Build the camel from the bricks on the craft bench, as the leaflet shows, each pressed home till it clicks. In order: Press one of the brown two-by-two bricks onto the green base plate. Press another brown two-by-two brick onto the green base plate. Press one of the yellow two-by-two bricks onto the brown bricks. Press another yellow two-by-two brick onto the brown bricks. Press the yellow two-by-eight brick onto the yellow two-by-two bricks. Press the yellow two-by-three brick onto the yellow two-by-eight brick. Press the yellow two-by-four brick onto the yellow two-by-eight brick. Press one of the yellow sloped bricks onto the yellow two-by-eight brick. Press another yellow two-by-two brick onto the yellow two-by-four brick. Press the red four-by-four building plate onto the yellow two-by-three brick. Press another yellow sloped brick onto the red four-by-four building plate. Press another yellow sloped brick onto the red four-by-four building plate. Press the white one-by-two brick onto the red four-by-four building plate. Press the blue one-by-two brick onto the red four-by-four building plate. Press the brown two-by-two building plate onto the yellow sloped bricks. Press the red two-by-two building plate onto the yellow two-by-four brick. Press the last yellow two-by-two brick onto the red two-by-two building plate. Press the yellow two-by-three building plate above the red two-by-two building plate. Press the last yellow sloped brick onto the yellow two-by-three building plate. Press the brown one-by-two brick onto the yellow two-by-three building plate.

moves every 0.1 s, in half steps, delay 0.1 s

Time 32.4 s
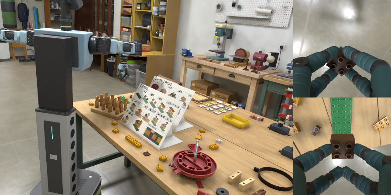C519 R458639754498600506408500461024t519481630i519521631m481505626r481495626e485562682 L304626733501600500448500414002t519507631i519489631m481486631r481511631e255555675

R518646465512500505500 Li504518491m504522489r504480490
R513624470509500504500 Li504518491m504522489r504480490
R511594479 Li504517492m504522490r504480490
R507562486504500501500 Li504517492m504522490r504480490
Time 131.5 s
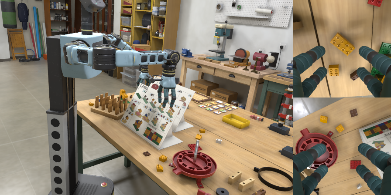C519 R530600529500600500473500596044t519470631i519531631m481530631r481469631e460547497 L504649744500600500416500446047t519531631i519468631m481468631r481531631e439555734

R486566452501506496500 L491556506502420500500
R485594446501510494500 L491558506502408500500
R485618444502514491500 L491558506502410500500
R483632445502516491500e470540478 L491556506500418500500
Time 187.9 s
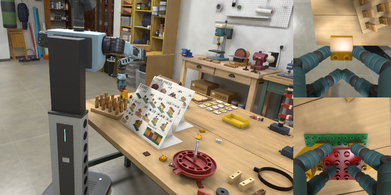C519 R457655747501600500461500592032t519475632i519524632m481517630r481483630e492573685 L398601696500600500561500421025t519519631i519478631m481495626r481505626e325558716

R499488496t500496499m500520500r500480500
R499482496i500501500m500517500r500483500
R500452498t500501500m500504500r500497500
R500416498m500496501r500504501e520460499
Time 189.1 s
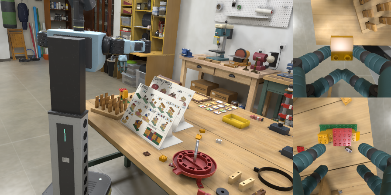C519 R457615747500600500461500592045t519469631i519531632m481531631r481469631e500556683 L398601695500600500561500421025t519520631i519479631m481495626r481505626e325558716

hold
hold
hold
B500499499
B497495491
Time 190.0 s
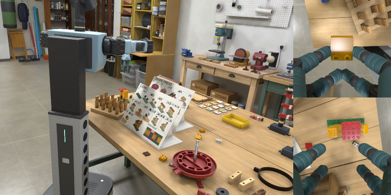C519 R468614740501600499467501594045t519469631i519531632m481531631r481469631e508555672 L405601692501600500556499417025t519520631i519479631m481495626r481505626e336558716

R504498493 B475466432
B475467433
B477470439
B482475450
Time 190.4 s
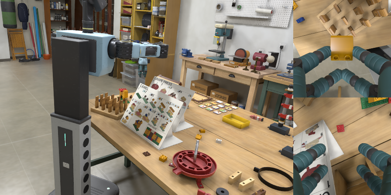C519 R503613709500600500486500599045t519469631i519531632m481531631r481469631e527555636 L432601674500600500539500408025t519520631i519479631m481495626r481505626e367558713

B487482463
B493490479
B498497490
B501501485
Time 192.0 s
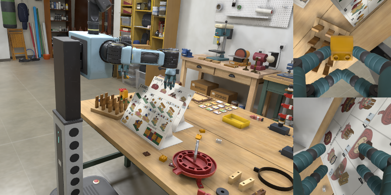C519 R547613645500600500536500593045t519469631i519531632m481531631r481469631e533555570 L468601649500600500489500401025t519520631i519479631m481495626r481505626e430558715

hold
hold
hold
R498490499 L498492507
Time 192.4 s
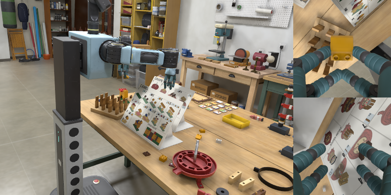C519 R546613646500600500536500593045t519469631i519531632m481531631r481469631e533555570 L468601650500600500489500401025t519520631i519479631m481495626r481505626e430558715

R498480499 L497486521
R498466499 L494488559500504500500
R498458500 L490496597500508500500
R496452501 L489512634500520502500
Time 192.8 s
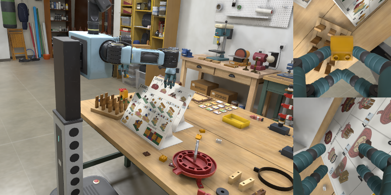C519 R546611645500600500536500593045t519469631i519531632m481531631r481469631e533554570 L468600653500600500488500401025t519520631i519479631m481495626r481505626e427557716

R496450501 L486530656501532504500
R496456501 L484548666504546507500
R498466499500500500500 L484562666504556507500
R500478498 L486572664506562507500
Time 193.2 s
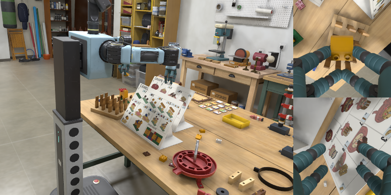C519 R546603646500600500536500593045t519469631i519531632m481531631r481469631e533551570 L466603676498600499474499403025t519520631i519479631m481495626r481505626e408559723

R499488496 L485578662506566509500
L487582661508568506500
L487584661508570506500e461502499
L487584659510568506500e471504499
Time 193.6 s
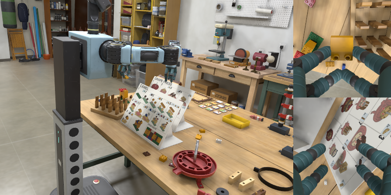C519 R546601646500600500536500593045t519469631i519531632m481531631r481469631e533550570 L465615702495600503442499418025t519520631i519479631m481495626r481505626e395561724

L485584660510566506500
L485584660509560504500
L486586656509552502500
L487588637509540502500
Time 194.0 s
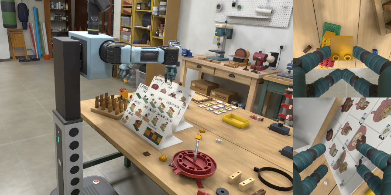C519 R546601646500600500536500593045t519469631i519531632m481531631r481469631e533550570 L463629728493599508417499444025t519520631i519479631m481495626r481505626e391562724

L489588610506528501500
L492578572
L497562540
L500538516
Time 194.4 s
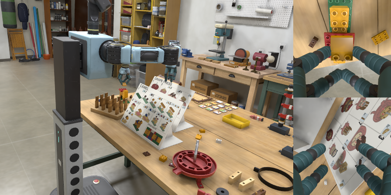C519 R546601646500600500536500593045t519469631i519531632m481531631r481469631e533550570 L461643747494599511408499460025t519520631i519479631m481495626r481505626e393566723

L501520504
hold
hold
hold
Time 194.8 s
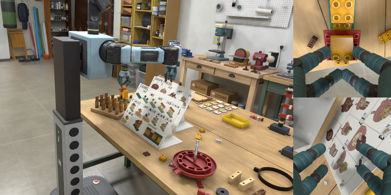C519 R546601646500600500536500593045t519469631i519531632m481531631r481469631e533550570 L461648750495599512408500461025t519520631i519479631m481495626r481505626e394568723

hold
L499498496
hold
R499500496
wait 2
L498504499
L498510499500498500500
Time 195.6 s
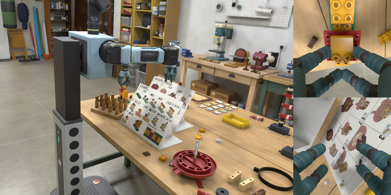C519 R546601646500600500536500593045t519469631i519531632m481531631r481469631e533550570 L461648750495599513408500461025t519520631i519479631m481495626r481505626e394568723

L498516499
L498516499
L498514499
L498512499
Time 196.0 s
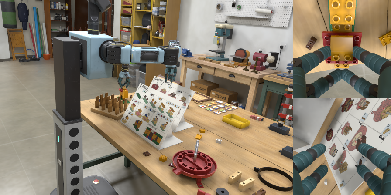C519 R546601646500600500536500593045t519469631i519531632m481531631r481469631e533550570 L461650750494599512408500460025t519520631i519479631m481495626r481505626e395569723

L499508496
L499508496
L499508496
L500510498
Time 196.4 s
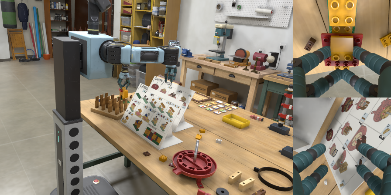C519 R546601645500600500536500593045t519469631i519531632m481531631r481469631e533550570 L461652750495599512408500460025t518520631i519479631m481495626r481505626e395569722

L500516498
L500522498
hold
hold
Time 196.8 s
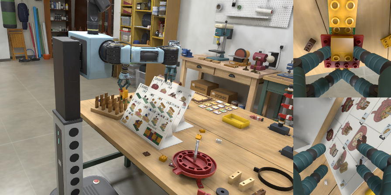C519 R546601645500600500536500593045t519469631i519531632m481531631r481469631e533550570 L461653750495599512408500460025t518520631i519479630m481495626r481505626e396570722

Lt500477491i500536480m500518489r500482489
Lt500475489i500535483
hold
L498514499502500501500
hold
Lt501474489i500536481m500519488r500481488
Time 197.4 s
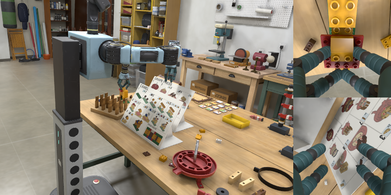C519 R546601645500600500536500593045t519469631i519531632m481531631r481469631e533550570 L461653750495599512408500460024t518520630i519479630m481495626r481505626e396570722

hold
L500510498t500486496i500520493m500510495r500490495
L500504498t499500500i500500501m500499500r500501500
L500500498t500502500i500498500m500498500r500502500
L500498498t500504500i500496500m500496500r500504500
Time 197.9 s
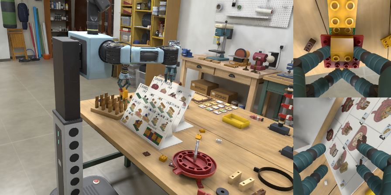C519 R546601645500600500536500593045t519469631i519531632m481531631r481469631e533550570 L461653750495599512408500460027t518521631i519478631m481493627r481506627e396570722

R500498498 L498492499t500510500i500490500m500485502r500516502
L498484499t500511500i500488500m500482504r500519504e500488502
L494466499500496500500t501507500i500493500m500482504r500518504
L492440500498492499500t501501500i500499500r500512502
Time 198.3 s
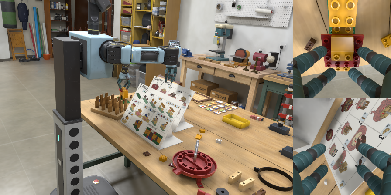C519 R546601646500600500536500593045t519469631i519531632m481531631r481469631e533550570 L461652750494599513408500460046t518531631i519469631m481480629r481521629e395569722

L487406505495482497500m500493501r500507501
L480372509491470496500
L472346513488458495500m500497500
L469330516488452493500
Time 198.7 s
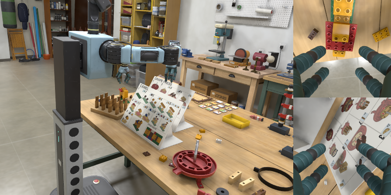C519 R546601646500600500536500593045t519469631i519531632m481531631r481469631e533550570 L459637751495599509413500450046t519531631i519469631m481471631r481529631e391564723

L470332513487452491500r500501500
L472344513490458492500e473456500
L477370508492466494500
L485402506495478495500
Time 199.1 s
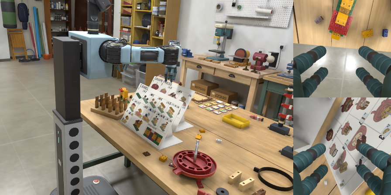C519 R546601646500600500536500593045t519469631i519531632m481531631r481469631e533550570 L454611754499600503428501430045t519531631i519469631m481470631r481530631e384557724

L490436502496486499500
hold
hold
hold
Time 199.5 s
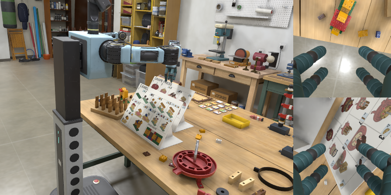C519 R546601646500600500536500593045t519469631i519531632m481531631r481469631e533550570 L453601754500600500434500425045t519531631i519469631m481470631r481530631e383554723

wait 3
L499498496
hold
L501498494
hold
hold
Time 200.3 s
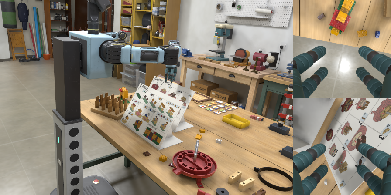C519 R546601646500600500536500593045t519469631i519531632m481531631r481469631e533550570 L453601754499600500434500425045t519531631i519469631m481470631r481530631e383554723

hold
hold
B500498499
B500492496
B500483491
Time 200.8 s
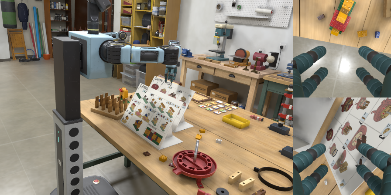C519 R546601645500600500536500593045t519469631i519531632m481531631r481469631e533550570 L453601754499600500434500425045t519531631i519469631m481470631r481530631e383554723

L502496493502500500500 B500473486
B499464482
L504494491 B499456478
B499450474
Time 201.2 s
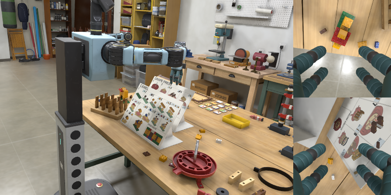C519 R556601629500600500540500592045t519469631i519531632m481531631r481469631e538550556 L468601742500600500431500428045t519531631i519469631m481470631r481530631e394554716

B498444471
B498439469
B498435468
B498433466
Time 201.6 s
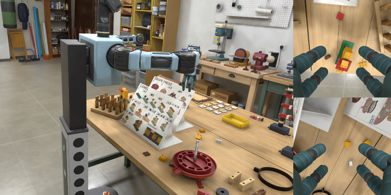C519 R572601596500600500548500588045t519469631i519531632m481531631r481469631e547550526 L494601716500600500425500434045t519531631i519469631m481470631r481530631e417553697

B497432465
B498432465
B498434466
B498437467
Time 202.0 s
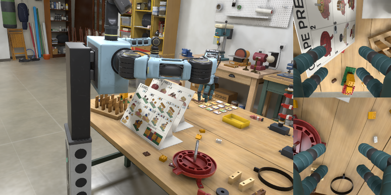C519 R587601554500600500557500582045t519469631i519531632m481531631r481469631e555550489 L522601682500600501418500442045t519531631i519469631m481470631r481530631e443553672

B498441469
B498445472
B499452476
B499459479
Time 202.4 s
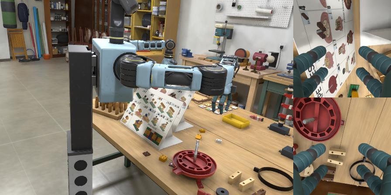C519 R596601518500600500564500577045t519469631i519531632m481531631r481469631e558550455 L543601651500600501414500450045t519531631i519469631m481470631r481530631e464554648

B499467483
B500476488
B500485493
B500494496
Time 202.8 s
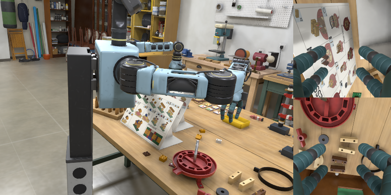C519 R599601499500600500568500574045t519469631i519531632m481531631r481469631e559550435 L552600634500600501411500454045t519531631i519469631m481470631r481530631e475554633

B503501490
B508505476
B513508459
B518510446
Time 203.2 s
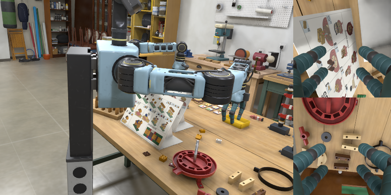C519 R600600494500600500571500570045t519469631i519531632m481531631r481469631e558550431 L560601632500600500409500458045t519531631i519469631m481470631r481530631e482554632

B521511437
B523511433
B522511434
B520510440
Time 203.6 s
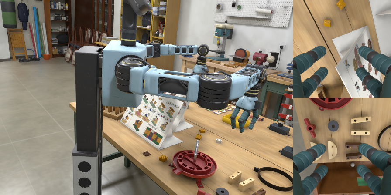C519 R605601474500600500583500556045t519469631i519531632m481531631r481469631e551550421 L591601617500600500403500476045t519531631i519469631m481470631r481530631e512554632

B516509450
B511506464
B506503481
hold
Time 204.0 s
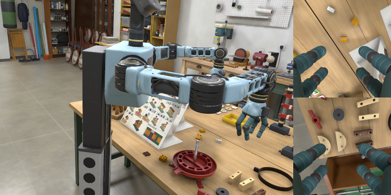C519 R605601460500600500590500544045t519469631i519531632m481531631r481469631e543550414 L611601603500600501401500490045t519531631i519469631m481470631r481530631e537553628

hold
hold
hold
hold
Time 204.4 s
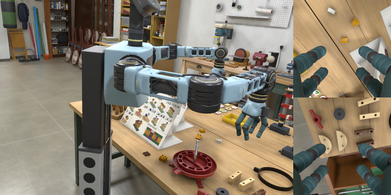C519 R604601459500600500590500544045t519469631i519531632m481531631r481469631e543550413 L610601603500600500401500490045t519531631i519469631m481470631r481530631e538553628

hold
hold
hold
L496500499
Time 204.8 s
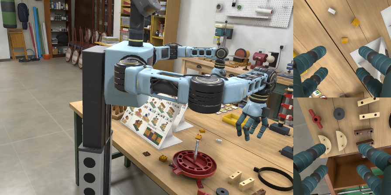C519 R605601459500600500590500544045t519469631i519531632m481531631r481469631e543550413 L611601603500600501401500490045t519531631i519469631m481470631r481530631e538554628

L496516501502500500500
L497538503506500501500
L493576506513500501500
L490612511521500501500
